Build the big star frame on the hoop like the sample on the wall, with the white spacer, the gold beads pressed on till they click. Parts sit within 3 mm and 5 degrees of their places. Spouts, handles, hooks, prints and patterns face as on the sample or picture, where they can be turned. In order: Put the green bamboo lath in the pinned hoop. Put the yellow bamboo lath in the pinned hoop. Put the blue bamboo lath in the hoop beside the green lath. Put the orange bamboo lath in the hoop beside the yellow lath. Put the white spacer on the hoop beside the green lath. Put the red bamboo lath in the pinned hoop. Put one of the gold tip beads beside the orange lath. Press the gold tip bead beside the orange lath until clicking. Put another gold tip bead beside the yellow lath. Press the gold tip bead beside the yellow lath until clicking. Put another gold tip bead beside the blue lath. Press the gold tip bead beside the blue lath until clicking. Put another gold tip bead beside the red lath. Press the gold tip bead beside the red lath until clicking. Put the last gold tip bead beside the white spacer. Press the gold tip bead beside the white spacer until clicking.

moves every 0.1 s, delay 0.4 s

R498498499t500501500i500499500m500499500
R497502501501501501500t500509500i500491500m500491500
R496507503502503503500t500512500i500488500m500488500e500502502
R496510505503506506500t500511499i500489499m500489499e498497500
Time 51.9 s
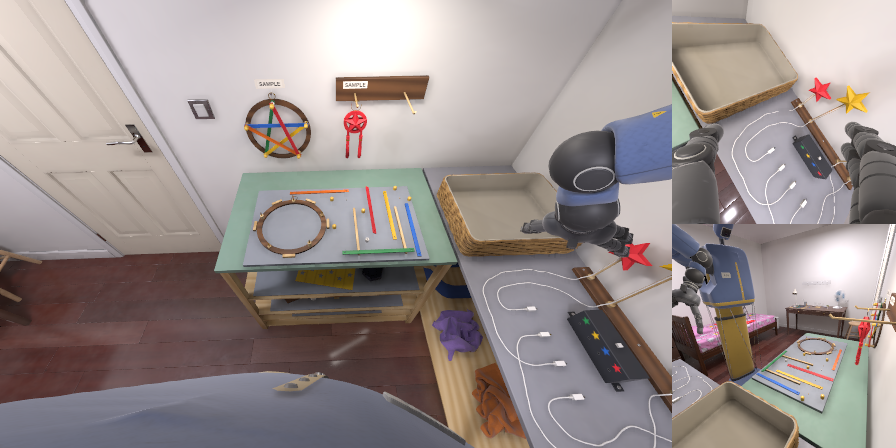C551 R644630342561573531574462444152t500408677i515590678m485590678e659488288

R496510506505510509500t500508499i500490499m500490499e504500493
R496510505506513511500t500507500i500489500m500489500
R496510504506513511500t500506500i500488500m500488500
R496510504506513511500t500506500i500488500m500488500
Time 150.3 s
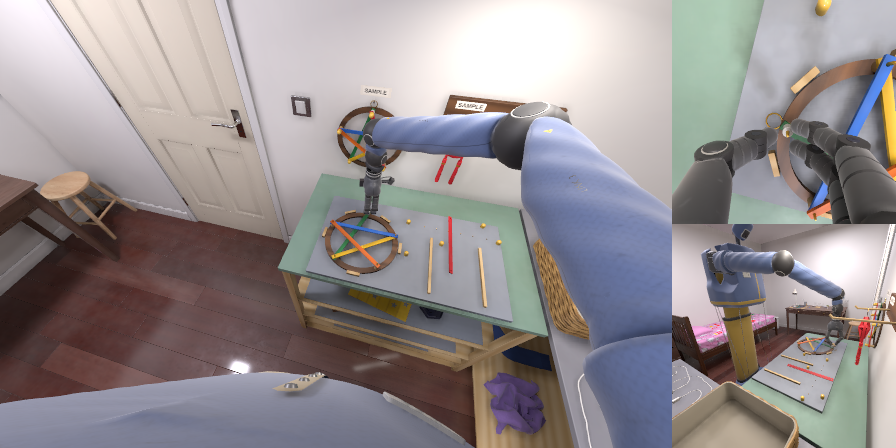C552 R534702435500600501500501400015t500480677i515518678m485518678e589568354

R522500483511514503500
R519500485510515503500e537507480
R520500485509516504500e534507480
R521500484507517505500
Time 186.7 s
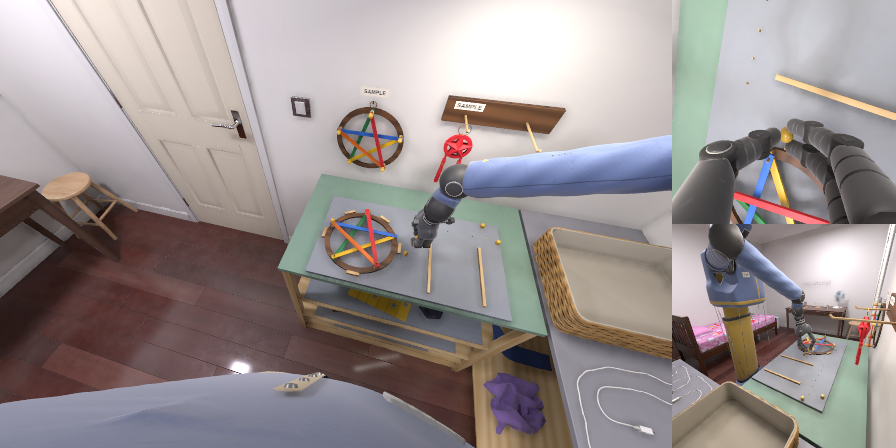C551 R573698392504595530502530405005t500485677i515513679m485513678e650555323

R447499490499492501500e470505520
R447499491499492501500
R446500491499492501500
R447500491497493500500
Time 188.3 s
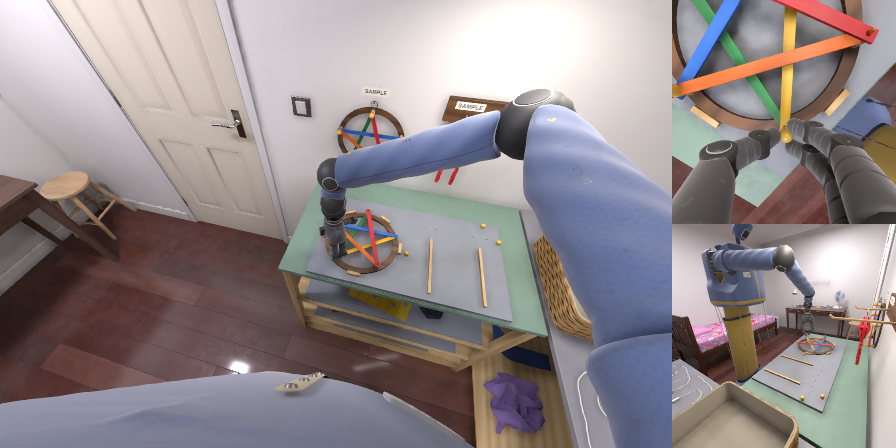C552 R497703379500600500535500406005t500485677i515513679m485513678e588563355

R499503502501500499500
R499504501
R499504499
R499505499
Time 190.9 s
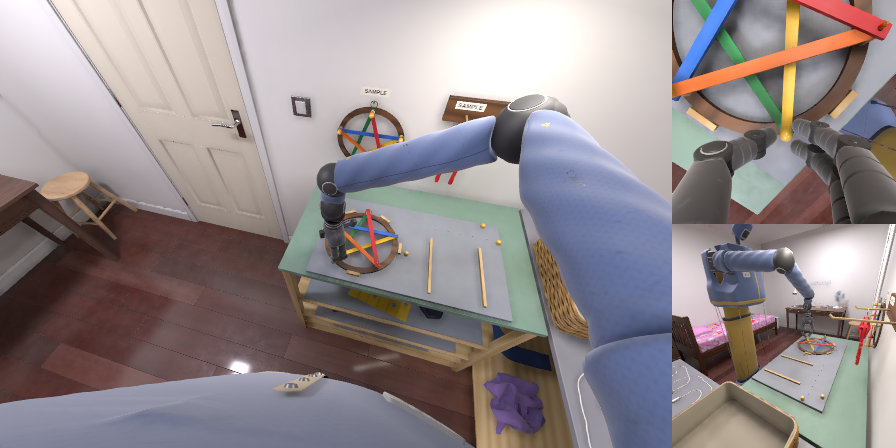C552 R497705380501600503535502406018t500479677i515520679m485520678e587565355

R501509494506500502500
R498514498
R498514499e499511499
R500517499e501511499
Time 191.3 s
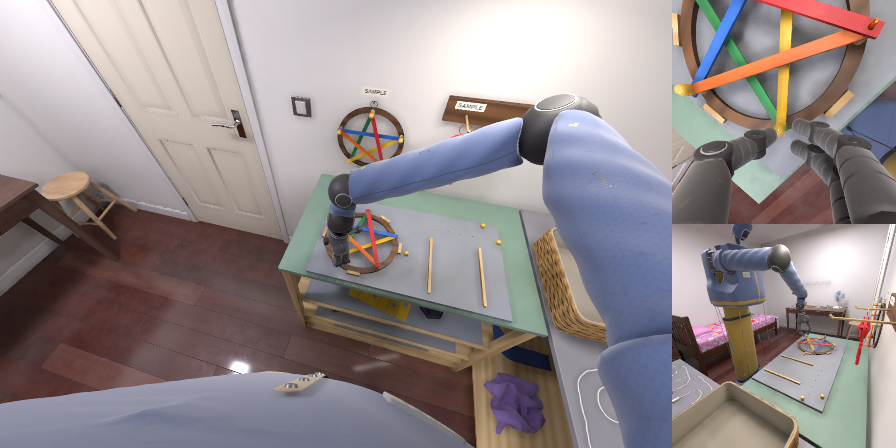C552 R498703375493598521534522409018t500479677i515520679m485520678e598565353

R500520499e499514499
R500521498e497513500
R500521498
Rt500501503
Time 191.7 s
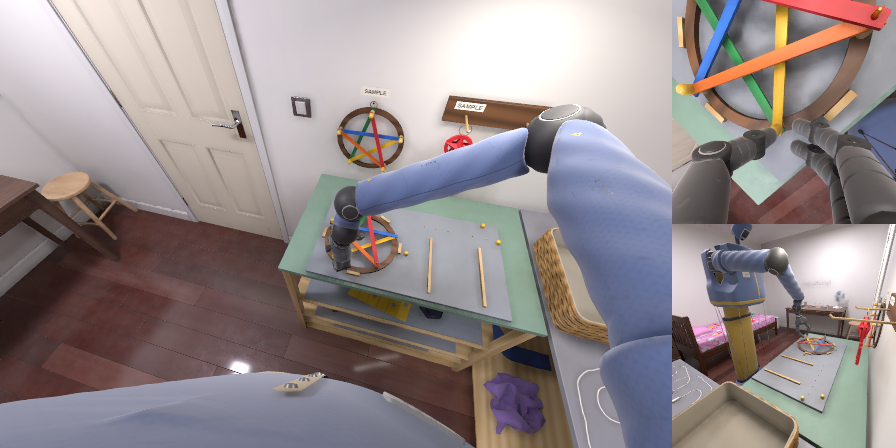C551 R499706375491596527533529410018t500479676i515520679m485520678e600568352

hold
Rt500501504
hold
Rt500501505
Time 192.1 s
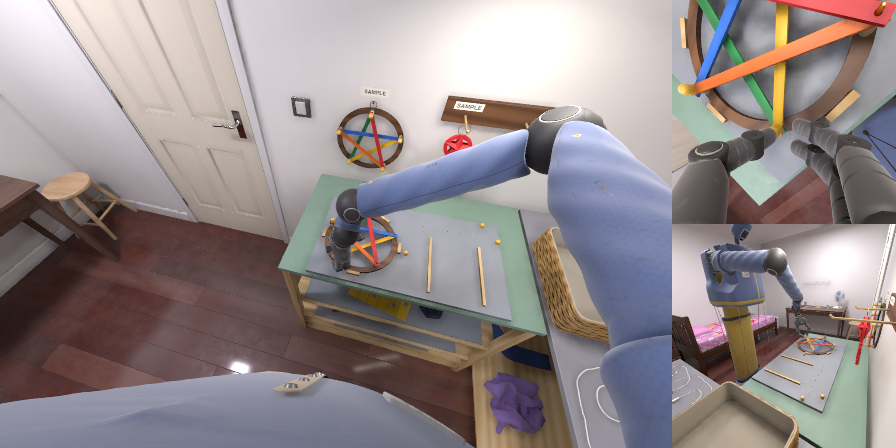C551 R498706376489595530533532411018t500479674i515520679m485520678e601569353

R501516498t500497505i500502500m500502500
R500509498
R501498499t500496504
R502483500496500499500
R512477503498501499500t500496502
R529480507499502499500t500499498i500500499e527480492
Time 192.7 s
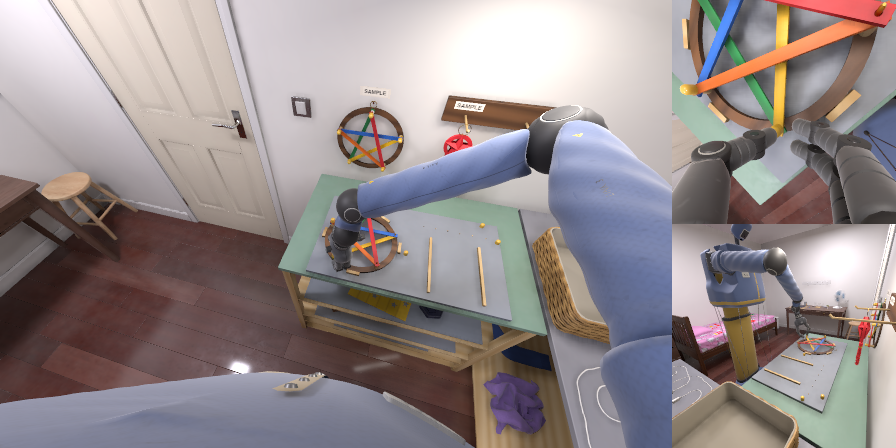C551 R498706376489595530533532411018t500479676i515520679m485520678e601568353

R545489511500503499500t500501497e535484486
R551496514501505498500
R551499516501506498500
R551500516501507499500
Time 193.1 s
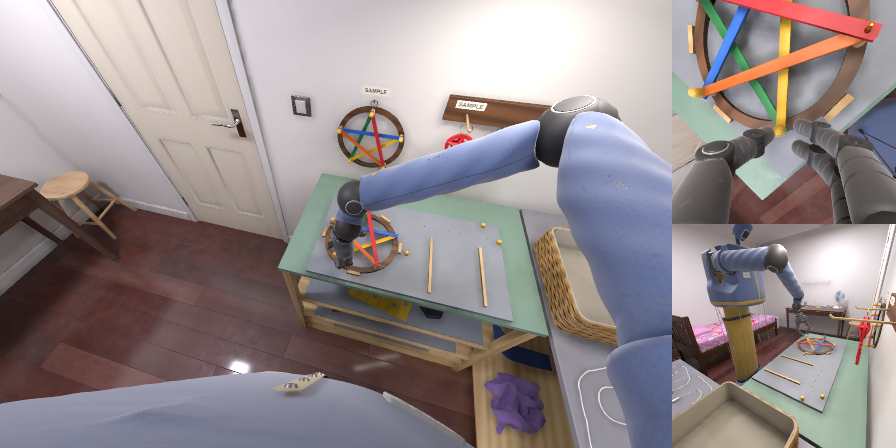C552 R501700375490596527533529410023t500476680i515522679m485521678e604563350

R551500515501508499500e536495481
R552499515500508499500e534493481
R551498515500507499500e531494480
R551499515501508499500
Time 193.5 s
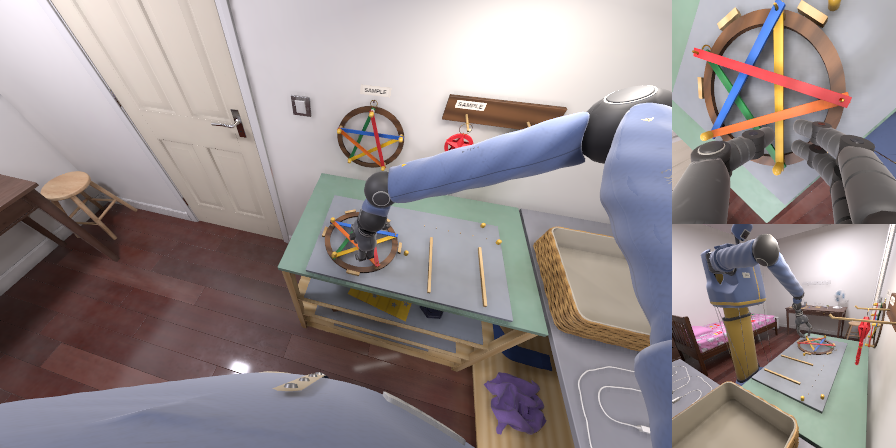C552 R522697381494596529527529408022t500477677i515521678m485521678e619558345

R552499515501508499500
R552500515501508499500
R552500516501508499500e526498481
R551501515501508499500e522498482
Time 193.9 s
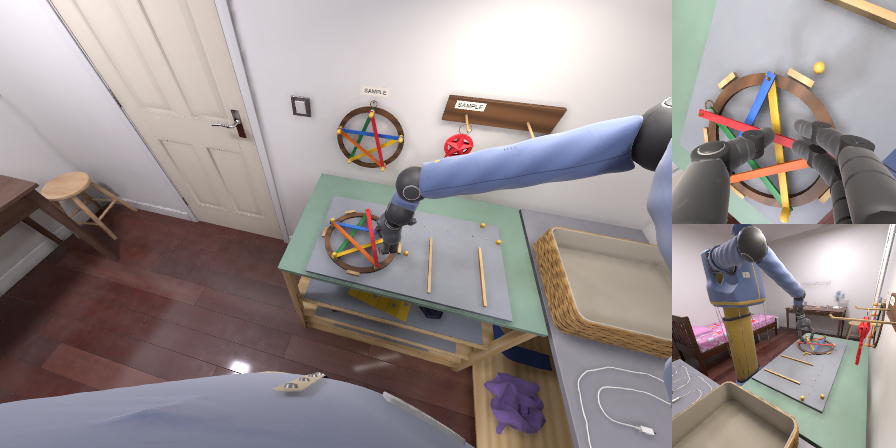C552 R545697388498596530517529406022t500477677i515521678m485521678e633555336

R550501516501507499500e521501482
R551502515501507500500e521502483
R552503515501508500500
R552502516501508500500
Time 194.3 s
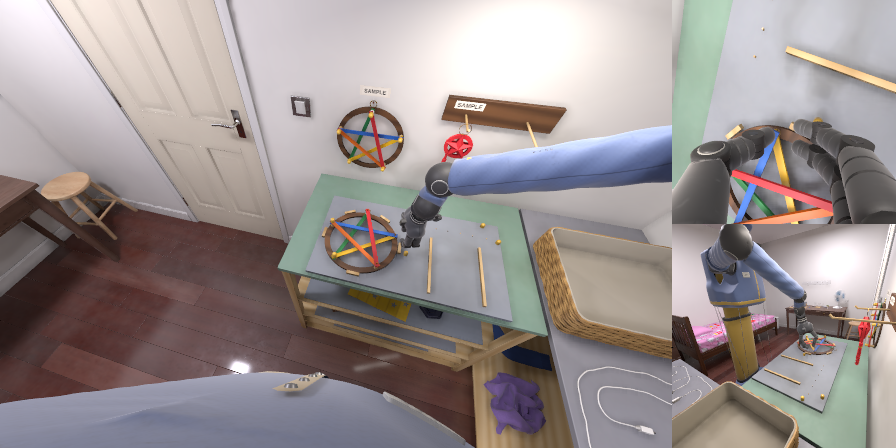C552 R568698395502595531506530405022t500477677i515521678m485522678e645554327

R551502515501508499500
R551502515501508499500e511504488
R550503515501507500500e510503489
R551503515502507500500
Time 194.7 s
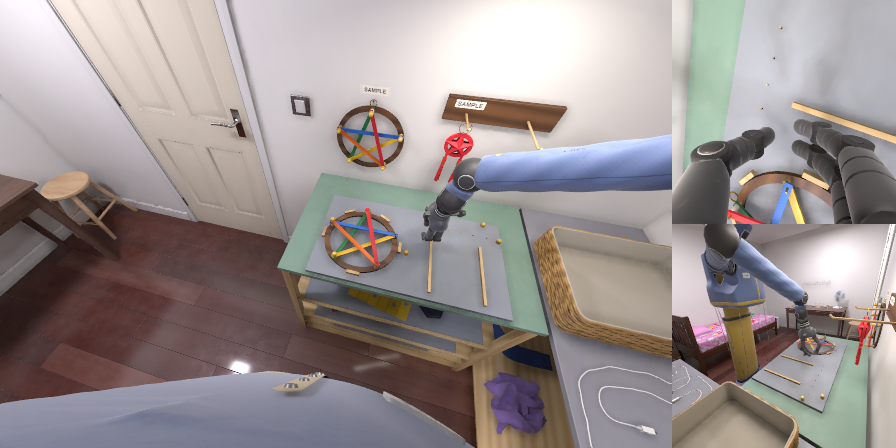C552 R590698402506595531495531405022t500477677i515521678m485522679e654553319

R551503514500507500500
R550501515496507501500e503513496
R548501516491506503500e495519505
R544502515486505505500e484518516
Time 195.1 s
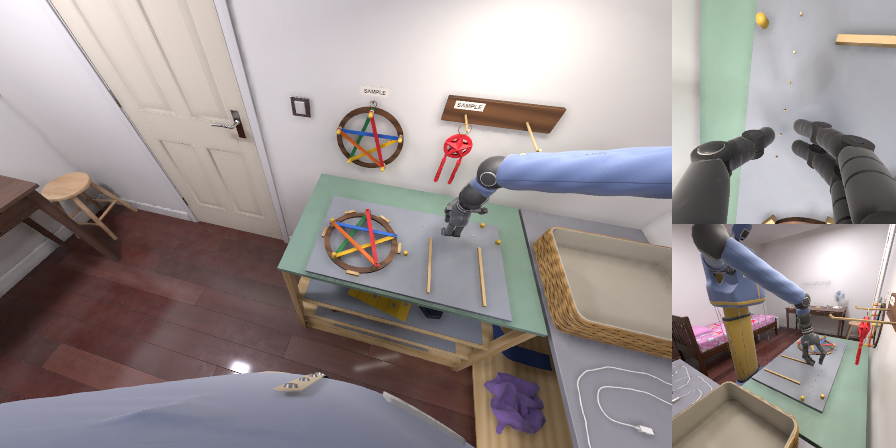C552 R613702410509595531484532407022t500477677i515521678m485522678e659555313

R540500514485503506500e474513528
R536501512486502505500
R532500511488502504500
R524501508493501502500
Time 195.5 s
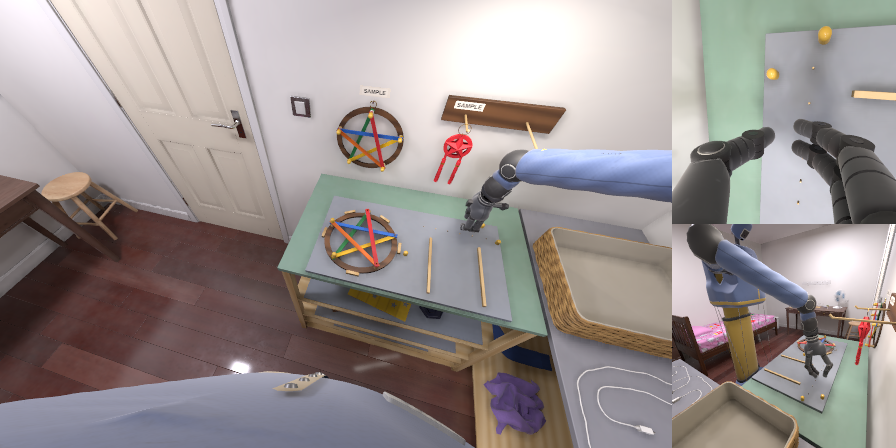C552 R635703416509597524474525407022t500477677i515521678m485522679e661560311

R501500498500500500500
hold
hold
hold
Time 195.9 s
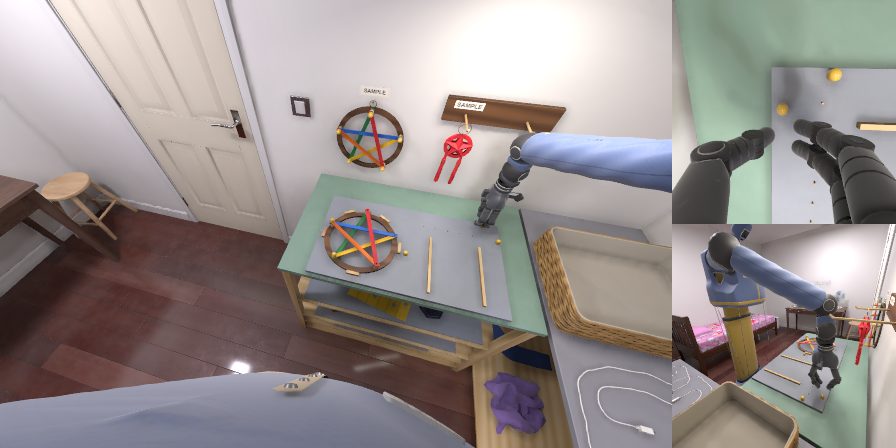C552 R649704420502600506470506405022t500477677i515521678m485522678e652563320

hold
R498497499499498499500
R498497499499496498500
R498498499499492497500
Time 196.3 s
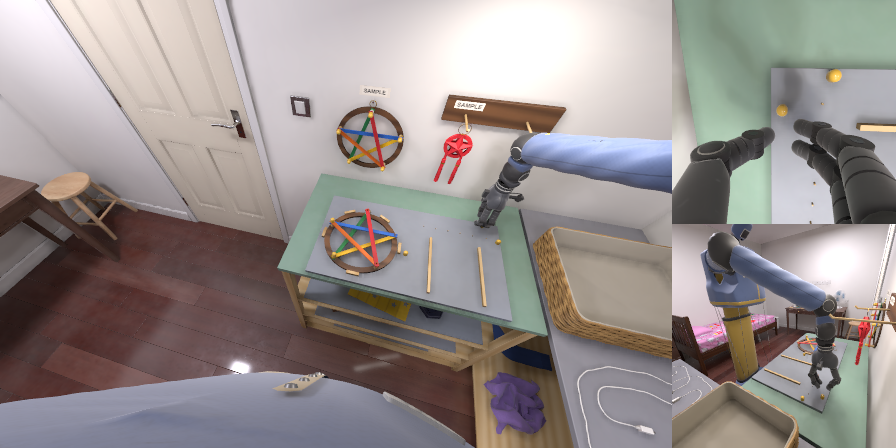C552 R649705420502600505470506405022t500477677i515521678m485522678e652563320

R499499499498489496500
R500498500497487494500
R501498500496485493500
R502499499496483493500e485504512
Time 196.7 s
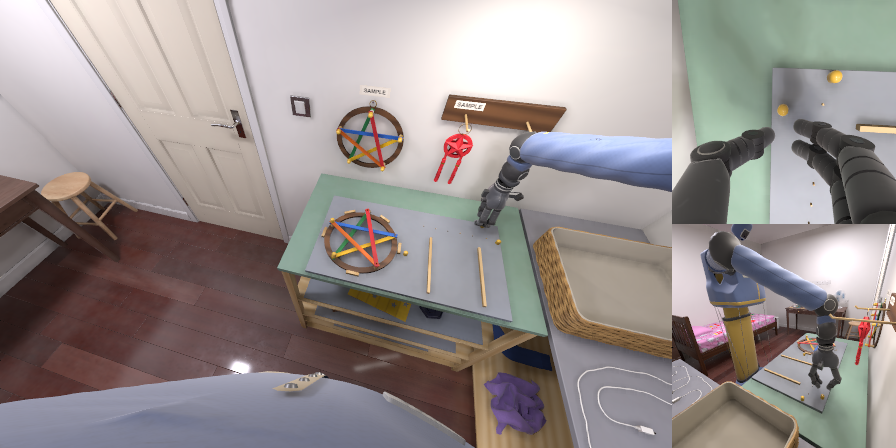C552 R649704420503600505473505404022t500477677i515521678m485522678e651563321

R502498500496483493500e487508509
R504499499496484493500
R506499499497484493500e490507509
R506499499497483493500e493508505
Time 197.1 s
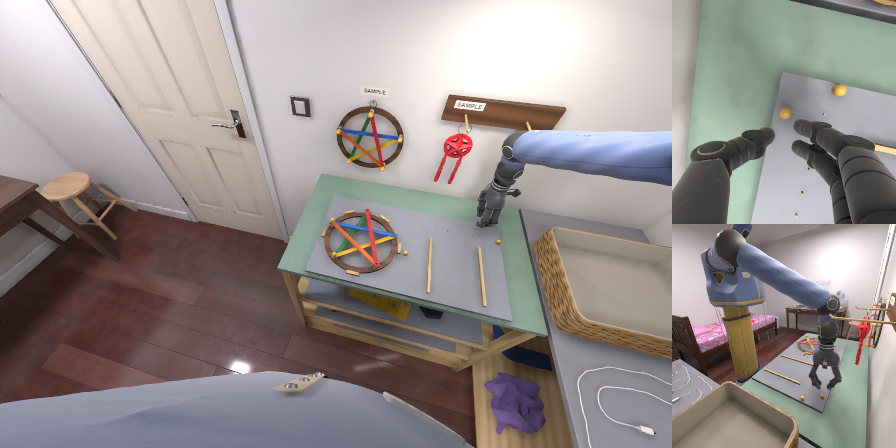C552 R650704420510599502492503400022t500477677i515521678m485522678e646560325

R507499499497484493500e493509506
R506499500497486494500e493508504
R505499500497488495500e495512502
R504499499498492496500e497513501
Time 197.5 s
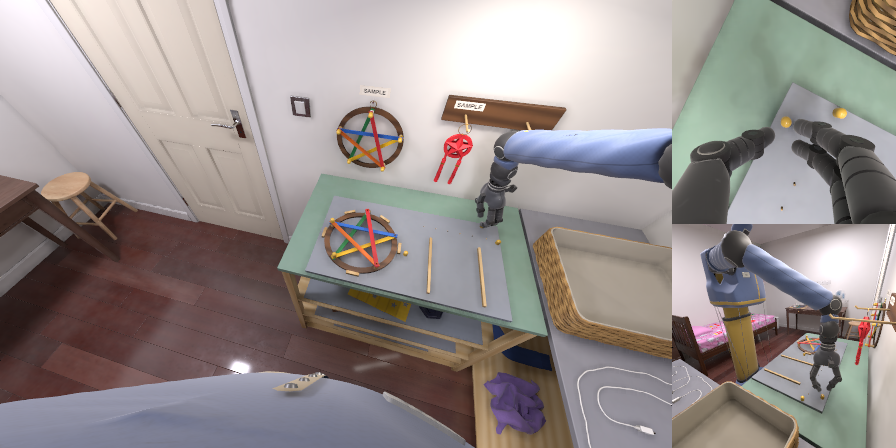C552 R652705420519598500518497402022t500477677i515521678m485522678e643561327

R503499498499495498500e499511500
R501498499500498499500
hold
hold
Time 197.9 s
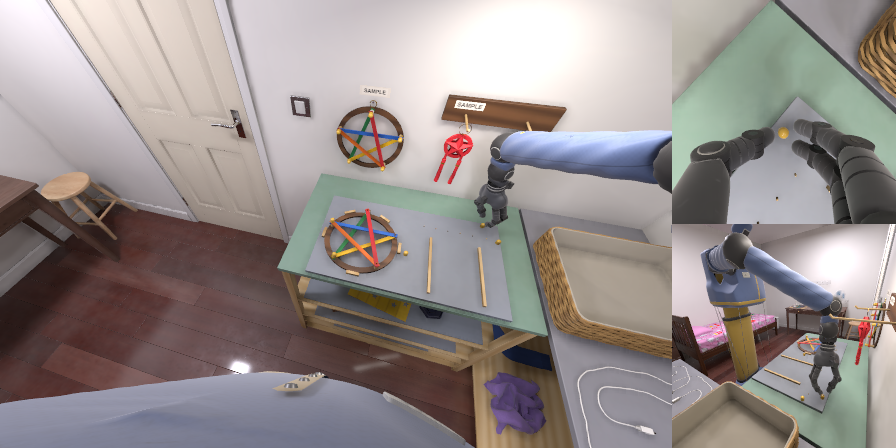C552 R656705421528596501538490408022t500477677i515521678m485522678e643563328

R498498500
hold
R499500499
R499504499
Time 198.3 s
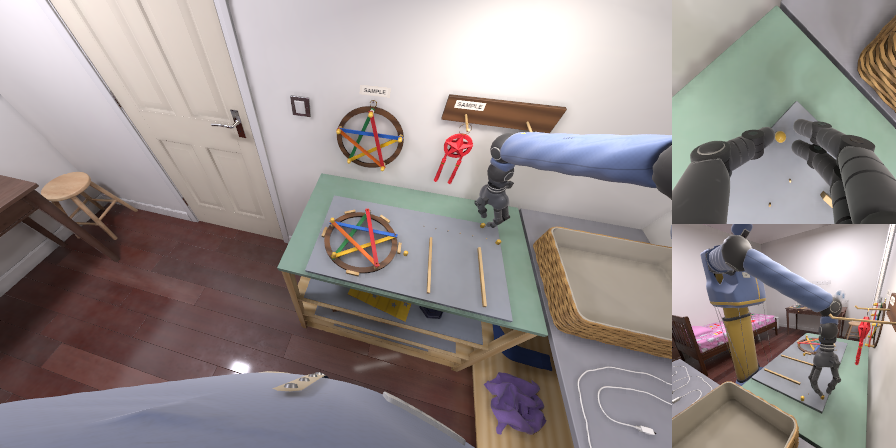C552 R657705420529596501542489410022t500477677i515521678m485522678e643564327

R498509499
R498513499e495522500
R498513499e496526499
R500510499
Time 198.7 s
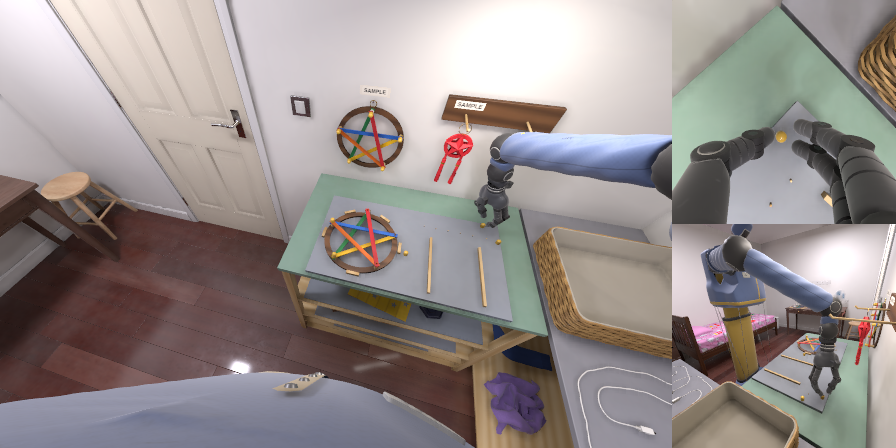C552 R657705421529596501542489410022t500477677i515521678m485522678e643564327

R499506499
hold
hold
hold
